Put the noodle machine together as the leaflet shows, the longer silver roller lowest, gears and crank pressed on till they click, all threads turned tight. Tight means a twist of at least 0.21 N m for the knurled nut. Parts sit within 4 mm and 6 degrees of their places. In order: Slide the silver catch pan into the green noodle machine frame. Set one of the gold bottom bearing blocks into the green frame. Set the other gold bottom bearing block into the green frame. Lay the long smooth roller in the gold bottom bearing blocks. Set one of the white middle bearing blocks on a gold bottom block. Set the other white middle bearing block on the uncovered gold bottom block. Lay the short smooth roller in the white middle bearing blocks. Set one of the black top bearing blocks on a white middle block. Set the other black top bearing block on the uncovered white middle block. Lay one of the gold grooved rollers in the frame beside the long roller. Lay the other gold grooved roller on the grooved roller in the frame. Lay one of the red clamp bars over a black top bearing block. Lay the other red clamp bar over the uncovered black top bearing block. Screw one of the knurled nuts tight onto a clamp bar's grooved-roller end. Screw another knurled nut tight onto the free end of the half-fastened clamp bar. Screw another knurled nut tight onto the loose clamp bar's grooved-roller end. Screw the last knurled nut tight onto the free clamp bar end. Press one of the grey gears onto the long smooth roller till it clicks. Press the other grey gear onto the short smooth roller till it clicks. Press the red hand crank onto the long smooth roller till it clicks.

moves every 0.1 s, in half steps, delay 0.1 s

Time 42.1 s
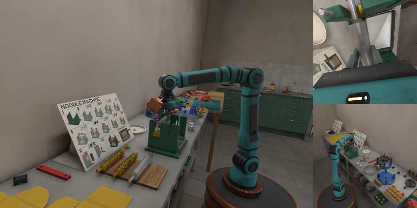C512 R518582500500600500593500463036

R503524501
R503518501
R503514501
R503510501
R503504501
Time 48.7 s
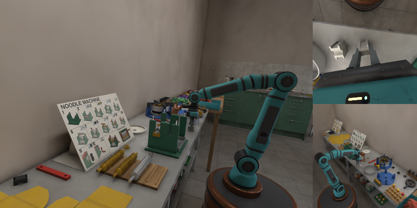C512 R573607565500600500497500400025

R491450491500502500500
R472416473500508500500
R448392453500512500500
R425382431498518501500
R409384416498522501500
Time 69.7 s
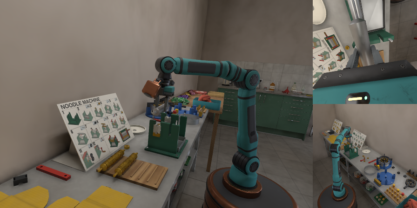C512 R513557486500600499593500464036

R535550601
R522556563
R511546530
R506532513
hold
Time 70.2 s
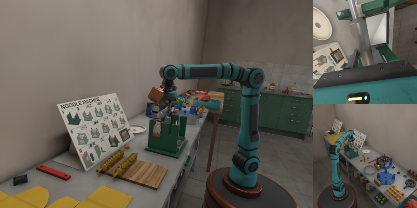C512 R518568499500600500593500464036

hold
hold
hold
R503508501
R503522501
R503532501
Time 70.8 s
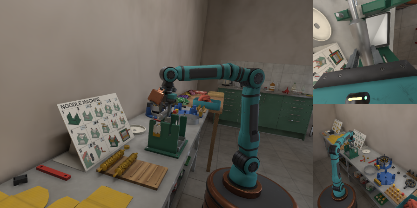C512 R518570499500600500593500464036

R503530503
R503524503
R503520503
R503514501
R501512502
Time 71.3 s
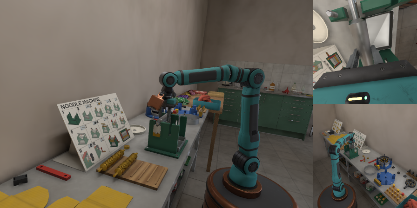C512 R518577500500600500593500464036

hold
hold
R503496501
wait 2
R503500501500502500510
hold
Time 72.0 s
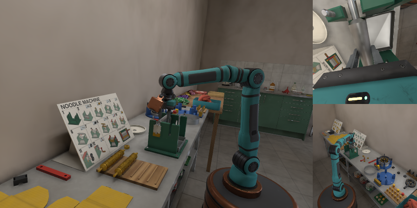C512 R518578500500600500593500464038

hold
hold
hold
hold
R503476501
R503452503
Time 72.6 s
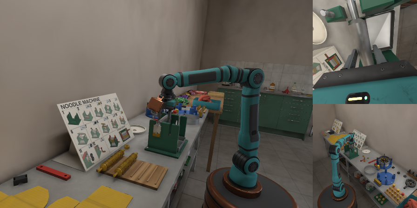C512 R518578500500600500593500463046

R508426507
R515410519500506500500
R534398546498526501500
R552390575498552501500
R564390603498578501500
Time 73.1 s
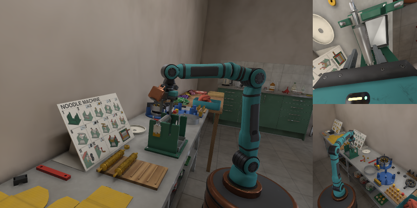C512 R522561506500600499588500452046

R568398621497598499500
R566410635497612499500
R561420644497622497500
R554430649497630497500
R547440652497636497500
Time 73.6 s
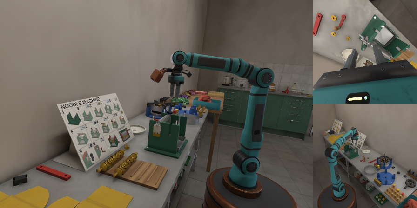C512 R534542533499600496528497404046

R540452651497638497500
R531460651498638496500
R524470649498638495500
R520476649496638495500
R514482647496638495500
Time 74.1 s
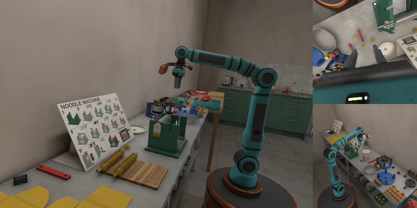C512 R540534563497600494435494424046

R512484646496638495500
R507490646496638495500
R504494650495638494500
R501498651493638494500
R497504653493638494500
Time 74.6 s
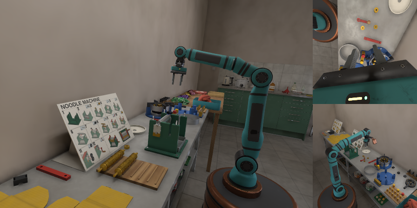C512 R541532593494600493401495513046

R494512656493638494500
R491518658491638495500
R485526665491636495500
R480534668491634495500
R475544667491626495500
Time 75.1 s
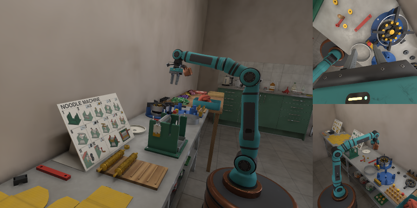C512 R538536626491599493456502590046

R473552664489618496500
R469562659490606498500
R466570656493592499500
R462580649495566498500
R459588642497540499500
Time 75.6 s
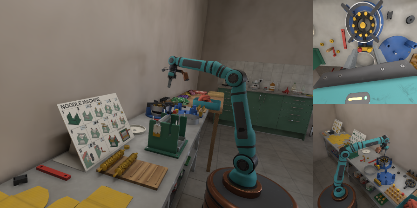C512 R531549659489599494527509596046

R457598632
R458608625
R459620613
R460630601
R465636582
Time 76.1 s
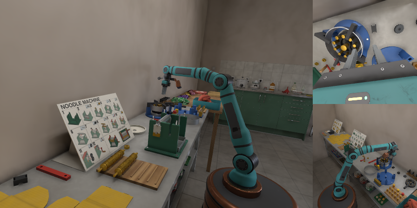C512 R522572685489599494535510593046

R472636563
R483614541
R492586521
R497554508
R498530501
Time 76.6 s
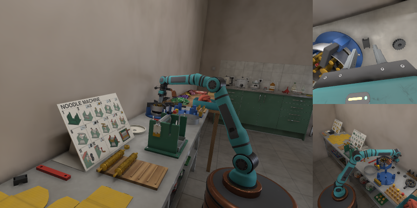C512 R518595694489599494535509593046

R500514500
R501504497
hold
hold
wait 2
R500496496
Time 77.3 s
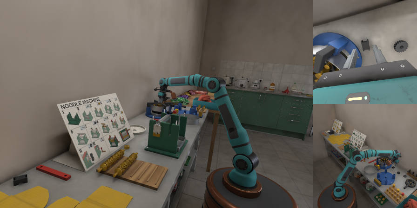C512 R518597694489599494535509593046

hold
R499496494
hold
hold
hold
R503512497500502500500
